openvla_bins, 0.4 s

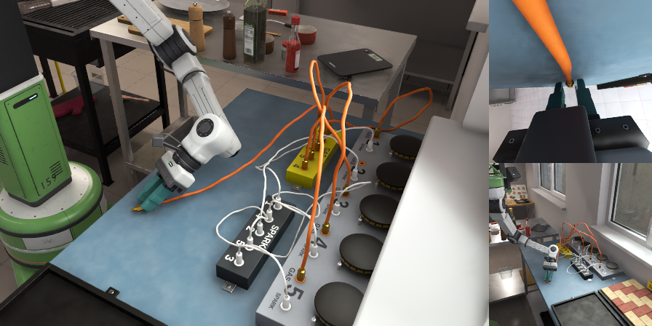R -231 90 1026, -70 71 8, 46 54 -70, 23. Base. Camera 721, 1 -79 -61

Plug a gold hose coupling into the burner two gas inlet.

128 130 129 128 128 128 1 128 128 128
